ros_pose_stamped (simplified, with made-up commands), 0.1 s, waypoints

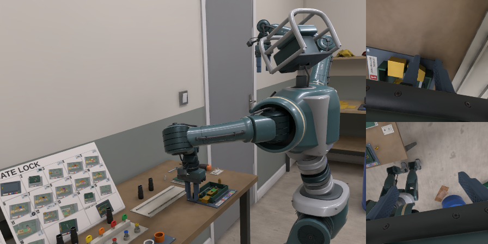R 311 -358 504, 0 0 -100, 0 -100 0, 110. L 403 193 24, 0 -1 -100, 100 1 0, 26. Base. Camera -288 1181 595, 58 -79 -21, -81 -58 -5
right_pose: {position: {x: 0.3112, y: -0.3581, z: 0.5045}, orientation: {x: -1.000, y: 0.000, z: 0.000, w: 0.000}}
right_gripper: {position: 0.1100}
left_pose: {position: {x: 0.4027, y: 0.1933, z: 0.0240}, orientation: {x: 0.704, y: 0.710, z: -0.002, w: 0.002}}
left_gripper: {position: 0.0261}
base: {forward: 0.0000, left: 0.0000, turn_left: 0.000}

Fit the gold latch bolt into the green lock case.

right_pose: {position: {x: 0.3113, y: -0.3582, z: 0.5044}, orientation: {x: -1.000, y: 0.000, z: 0.000, w: 0.000}}
left_pose: {position: {x: 0.4032, y: 0.1963, z: 0.0280}, orientation: {x: 0.706, y: 0.709, z: 0.000, w: 0.000}}
base: {forward: -0.0008, left: 0.0000, turn_left: 0.000}
